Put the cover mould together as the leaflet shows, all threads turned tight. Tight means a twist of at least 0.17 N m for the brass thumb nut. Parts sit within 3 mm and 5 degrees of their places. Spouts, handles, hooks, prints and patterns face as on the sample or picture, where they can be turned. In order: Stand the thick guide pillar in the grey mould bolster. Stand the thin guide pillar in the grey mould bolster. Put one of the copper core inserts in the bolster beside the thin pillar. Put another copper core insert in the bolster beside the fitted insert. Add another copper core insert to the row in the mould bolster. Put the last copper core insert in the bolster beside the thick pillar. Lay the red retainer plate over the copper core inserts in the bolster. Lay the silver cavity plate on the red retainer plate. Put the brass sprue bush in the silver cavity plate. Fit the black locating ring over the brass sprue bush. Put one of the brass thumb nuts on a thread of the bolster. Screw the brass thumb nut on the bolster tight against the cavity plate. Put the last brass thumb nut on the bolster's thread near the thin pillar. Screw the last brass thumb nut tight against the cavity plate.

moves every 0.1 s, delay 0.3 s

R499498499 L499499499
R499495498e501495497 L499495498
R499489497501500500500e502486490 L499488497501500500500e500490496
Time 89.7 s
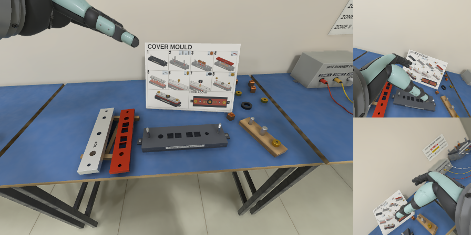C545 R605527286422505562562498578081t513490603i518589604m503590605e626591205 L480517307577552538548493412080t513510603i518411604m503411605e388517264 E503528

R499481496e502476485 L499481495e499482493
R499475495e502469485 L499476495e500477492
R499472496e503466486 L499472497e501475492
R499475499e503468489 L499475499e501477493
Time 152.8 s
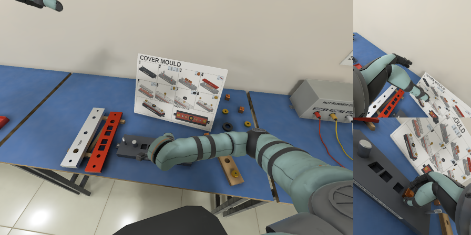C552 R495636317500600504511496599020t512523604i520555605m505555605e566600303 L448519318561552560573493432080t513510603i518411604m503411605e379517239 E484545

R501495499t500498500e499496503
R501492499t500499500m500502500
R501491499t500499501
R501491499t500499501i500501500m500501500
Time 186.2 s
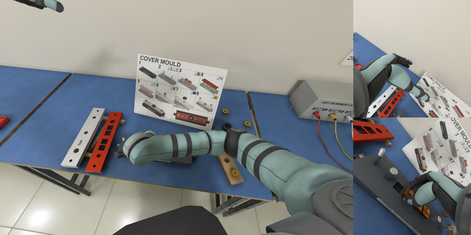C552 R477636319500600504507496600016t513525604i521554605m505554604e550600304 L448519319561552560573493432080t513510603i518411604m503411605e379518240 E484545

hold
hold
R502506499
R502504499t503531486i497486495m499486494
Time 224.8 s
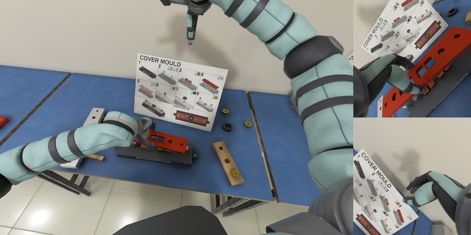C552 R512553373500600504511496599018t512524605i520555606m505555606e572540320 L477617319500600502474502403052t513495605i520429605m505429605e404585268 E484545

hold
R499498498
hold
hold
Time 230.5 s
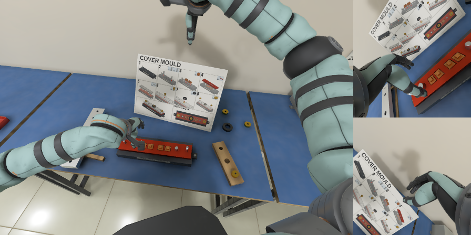C552 R512553374500600504511496599018t512524605i520555606m505555606e572540320 L466619320500600503488503401070t513502605i520419605m505419605e397584263 E484545

L500499499
hold
hold
hold
R500495498e500495499 L500495499
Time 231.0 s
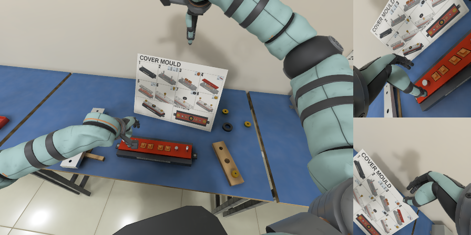C552 R512553374500600504511496599018t512524605i520555606m505555606e572540320 L463619320500600502488502401070t513502605i520419605m505419605e394582261 E484545

R500487497e502480496 L500488499e503496496
R501479497e502468493 L500480499501500500500e505491493
R501474497e501465492 L501475498e506485493
R500474497e499467493 L501474497e506483494
R500476499e498470494 L500477498e505484494
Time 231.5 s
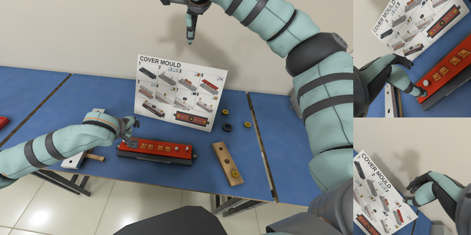C552 R512553374500600504511496599018t512524605i520555606m505555606e573537319 L463618321500600502488502401070t513502605i520419605m505419605e394583260 E484545

R500483501e498476495 L500482500e506487494
R499491501e499482497 L500490501e506492493
R499498500e499492499 L500498500e504499495
Le502502498
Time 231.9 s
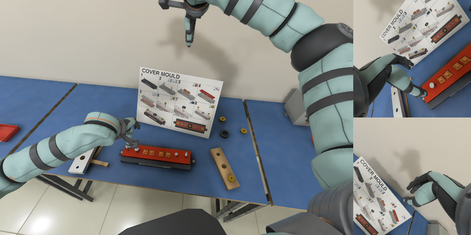C550 R511552378500600504511496599018t512524605i520555606m505555606e572531320 L462617325500600503488503401070t513502605i520419605m505419605e395585262 E484545

R500499499
L500497499500500500500
hold
L498497499500498500500
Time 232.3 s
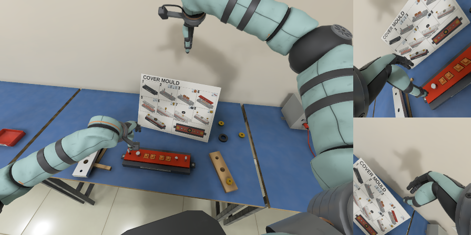C549 R510556380500600504511496599018t512524605i520555606m505555606e571533321 L461621327500600503488503401070t513502605i520419605m505419605e396590262 E484545

L493498500500495500500
L488498502500490500500
L482498503500486500500
L479498504500484500500
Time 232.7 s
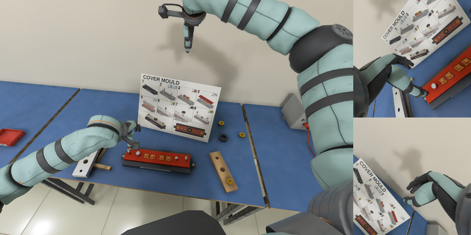C549 R510555380500600504511496599018t512524605i520555606m505555606e571532321 L461621327500600502489502401070t513502605i520419605m505419605e396590262 E484545

L478499504500482500500
L478499503500482500500
L479498503500482501500
L480498504500482501500
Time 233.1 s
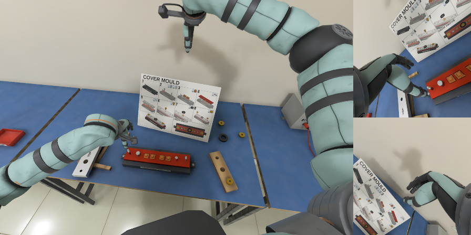C549 R510555380500600504511496599018t512524605i520555606m505555606e571532321 L453621329500600502509502400070t513502605i520419605m505419605e395590261 E484545

L480498504501482500500
L480498503501483500500
L480499503500483501500
L481499504500482501500
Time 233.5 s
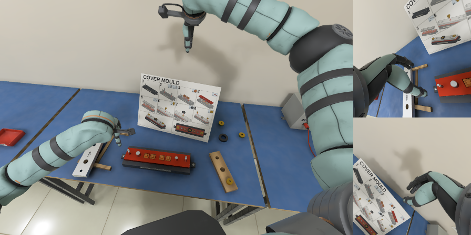C549 R510555380500600504511496599018t512524605i520555606m505555606e571532321 L445621331499600502533502406070t513502605i520419605m505419605e396591260 E484545

L481498504500482500500
L480498503500482500500
L480499503500482501500
L481501503500483501500e504499505
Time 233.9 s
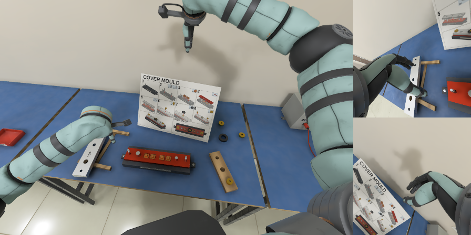C549 R510555380500600504511496599018t512524605i520555606m505555606e571532321 L434621333499600502560502420070t513502605i520419605m505419605e397592261 E484545

L480501504500483501500
L480502504500482500500
L480504503500482500500
L479507503500482501500
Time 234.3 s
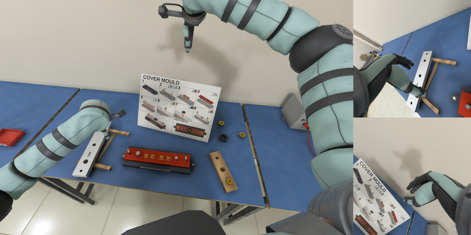C549 R510555380500600504511496599018t512524605i520555606m505555606e571532321 L425621335498600501580502440070t513502605i520419605m505419605e399592262 E484545

L479509503501483501500
L479513503501483500500
L479520504500483500500
L482526503500485500500
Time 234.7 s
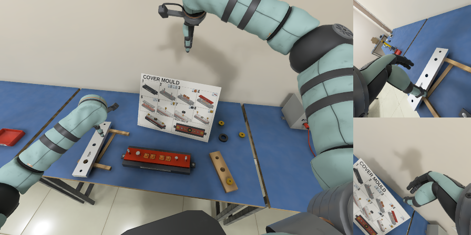C549 R510555380500600504511496599018t512524605i520555606m505555606e571532321 L416624337498600500593502464070t513502605i520419605m505419605e402593264 E484545

L487530502501489501500
L491528501501494501500
L496520499500498500500
L499511498500499500500
